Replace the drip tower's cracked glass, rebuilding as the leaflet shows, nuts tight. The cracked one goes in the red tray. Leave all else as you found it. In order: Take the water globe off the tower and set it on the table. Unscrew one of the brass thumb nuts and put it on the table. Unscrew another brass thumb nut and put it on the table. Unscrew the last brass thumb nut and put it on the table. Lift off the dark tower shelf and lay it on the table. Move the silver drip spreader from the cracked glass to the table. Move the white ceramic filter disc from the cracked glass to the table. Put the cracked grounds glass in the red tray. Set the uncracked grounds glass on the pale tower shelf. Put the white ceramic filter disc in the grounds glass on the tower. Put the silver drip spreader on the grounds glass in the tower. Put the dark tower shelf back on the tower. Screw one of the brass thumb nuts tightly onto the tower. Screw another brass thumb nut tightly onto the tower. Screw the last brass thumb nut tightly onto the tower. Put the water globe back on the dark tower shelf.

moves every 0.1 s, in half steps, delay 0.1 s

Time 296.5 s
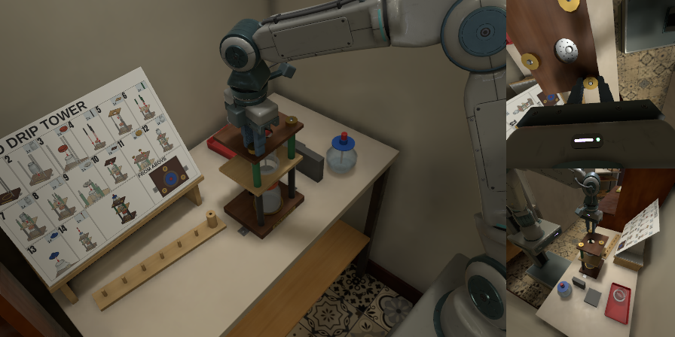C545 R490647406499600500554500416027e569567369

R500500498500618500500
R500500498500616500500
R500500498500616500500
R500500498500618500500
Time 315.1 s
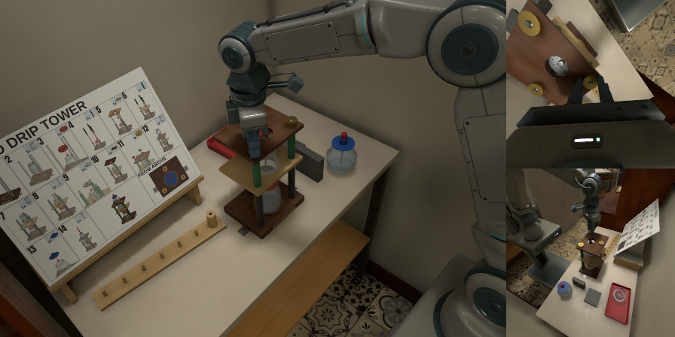C545 R490648406500600500516500401026e561564358

R504500496500618498500
R504500496500618498500
R504500496498618498500
R504500496498618498500
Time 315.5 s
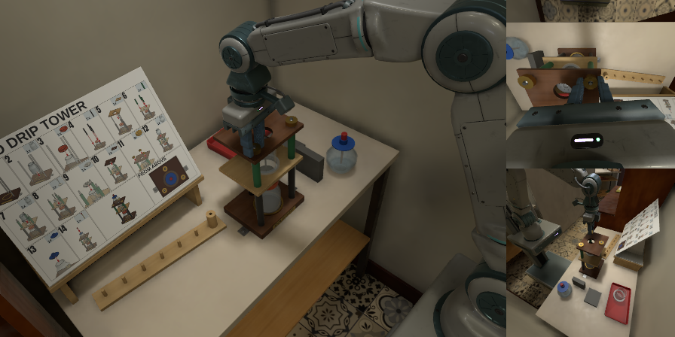C545 R490648406499600501430500428026e559564355

R504500496498618498500
R504500496498618498500
R502500496498618498500
R502500496498616500500
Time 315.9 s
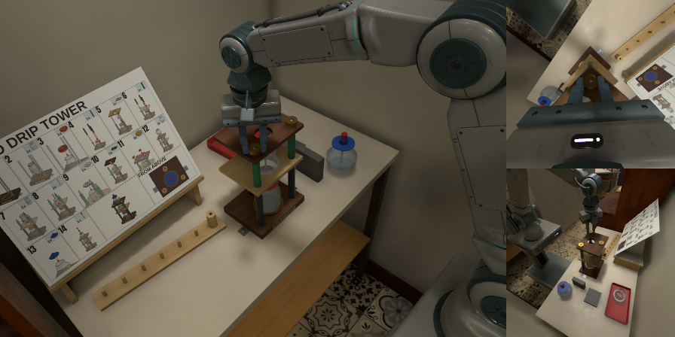C545 R490648406500600501400500503026e557564353

R502500496498616500500
R502500496498618500500
R500500496498618500500
R500500496498618498500
